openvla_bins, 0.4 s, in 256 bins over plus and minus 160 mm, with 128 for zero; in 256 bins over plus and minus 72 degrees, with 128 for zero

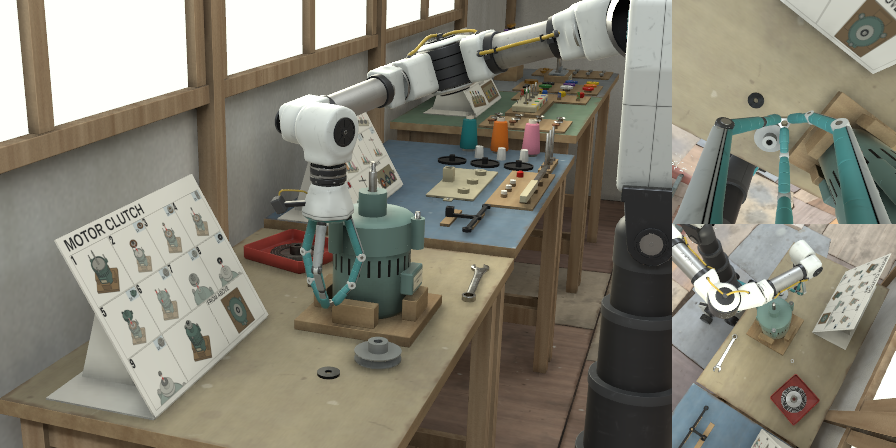R -14 126 1595, -1 96 29, 30 -28 91, 12, tips 0 -11 199, 11 7 199, -11 7 199. Base. Camera 696, 1 -96 -29

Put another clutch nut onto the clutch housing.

131 108 126 129 109 122 0 128 128 128 128 128 128 128 128 128 128 128 128
